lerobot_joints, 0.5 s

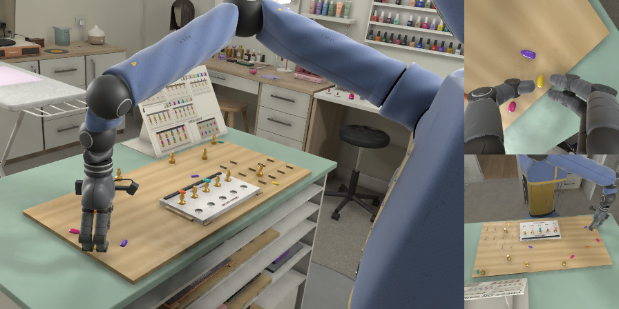R joints 110 0 -116 91 -64 19 60, 734 181 833, 0 0 -100, -51 86 0, 22, tips 0 -23 159, 15 22 160, -15 22 160. Torso joints 570. Base. Camera 88 861 1443, 41 -83 -37, -88 -47 9
{"j1.pos": 109.9, "j2.pos": 0.2, "j3.pos": -116.0, "j4.pos": 90.7, "j5.pos": -64.0, "j6.pos": 19.4, "j7.pos": 59.9, "grip.pos": 14, "thumb_x.pos": 0.0, "thumb_y.pos": -22.6, "thumb_z.pos": 158.8, "index_x.pos": 15.2, "index_y.pos": 21.7, "index_z.pos": 160.2, "middle_x.pos": -15.2, "middle_y.pos": 21.9, "middle_z.pos": 160.3, "t1.pos": 570.3, "forward.pos": 0.0, "left.pos": 0.0, "turn_left.pos": 0.0}

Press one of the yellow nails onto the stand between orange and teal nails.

{"j1.pos": 108.7, "j2.pos": 0.0, "j3.pos": -116.4, "j4.pos": 90.4, "j5.pos": -63.6, "j6.pos": 18.3, "j7.pos": 59.7, "grip.pos": 9, "thumb_x.pos": 0.0, "thumb_y.pos": -18.7, "thumb_z.pos": 158.2, "index_x.pos": 15.2, "index_y.pos": 16.7, "index_z.pos": 159.9, "middle_x.pos": -15.2, "middle_y.pos": 17.3, "middle_z.pos": 160.1, "t1.pos": 570.3, "forward.pos": 0.1, "left.pos": 0.0, "turn_left.pos": 0.0}
